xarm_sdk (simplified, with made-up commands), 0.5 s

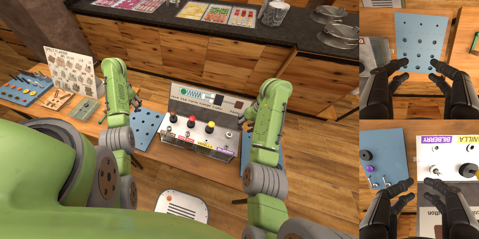R 527 -201 239, 0 0 -100, 3 100 0, 20, tips 18 -18 146, 18 18 147, -18 18 146, -18 -18 147. L 487 415 230, 0 0 -100, 4 100 0, 44, tips 18 30 146, 18 -30 147, -18 -30 147, -18 30 147. Base. Camera 101 21 836, 52 16 -84, 28 -96 0
right.set_servo_cartesian([527.3, -200.9, 238.6, 179.8, -0.1, 178.5])
right.set_gripper_position(132)
right.move_thumb(18.5, -17.9, 146.5)
right.move_index(18.4, 17.7, 146.7)
right.move_middle(-18.4, 17.6, 146.4)
right.move_ring(-18.4, -17.8, 146.7)
left.set_servo_cartesian([487.0, 415.1, 229.8, -180.0, 0.1, 177.7])
left.set_gripper_position(296)
left.move_thumb(18.1, 30.2, 146.4)
left.move_index(18.4, -29.7, 146.7)
left.move_middle(-18.4, -30.0, 146.7)
left.move_ring(-18.4, 29.7, 146.5)
base.move(0.0, 0.0, 0.0)

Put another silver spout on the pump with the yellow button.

right.set_servo_cartesian([556.2, -314.1, 155.5, 180.1, -0.1, 179.4])
right.set_gripper_position(135)
right.move_thumb(18.5, -17.5, 146.2)
right.move_index(18.4, 18.0, 146.8)
right.move_middle(-18.4, 17.7, 146.4)
right.move_ring(-18.4, -17.7, 146.1)
left.set_servo_cartesian([486.8, 414.9, 229.7, -180.0, 0.1, 177.7])
left.move_thumb(18.1, 30.3, 146.3)
left.move_index(18.4, -29.8, 146.7)
left.move_middle(-18.4, -30.1, 146.7)
left.move_ring(-18.4, 29.8, 146.5)
base.move(0.1, 0.1, 0.0)
